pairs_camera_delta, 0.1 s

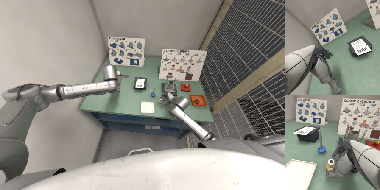R 166 48 838, -49 43 76, 18 -80 57, 34, tips 13 17 134, 16 86 135, 6 47 79, -11 44 71. L -173 -86 733, 0 58 81, 16 80 -57, 104, tips 9 10 133, 25 -112 135, 6 -113 135, -11 -113 131. Base. Camera 756, 0 -58 -82

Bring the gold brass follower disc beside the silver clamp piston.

R: position x=+0 y=+1 z=+2 grip=+1 thumb thumb_x=+0 thumb_y=+0 thumb_z=+0 index index_x=+0 index_y=+0 index_z=+0 middle middle_x=+0 middle_y=+0 middle_z=+0 ring ring_x=+0 ring_y=+0 ring_z=+0 | L: rotation rx=+0.0 ry=+0.0 rz=+0.0
